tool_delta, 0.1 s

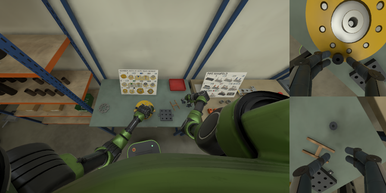R 421 910 431, 0 100 0, 82 0 -57, 35, tips 0 -27 146, 12 25 147, -12 26 147. L 38 921 320, -1 100 0, 72 1 70, 36, tips 0 29 145, 12 -25 146, -12 -24 147. Base. Head -11 60. Camera 1828, 0 87 50, 100 0 0

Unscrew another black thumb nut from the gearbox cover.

R500500500500500500499t500500500i500500500m500500500 L501499500500500516499t500498501i500499500m500498500 B500500500
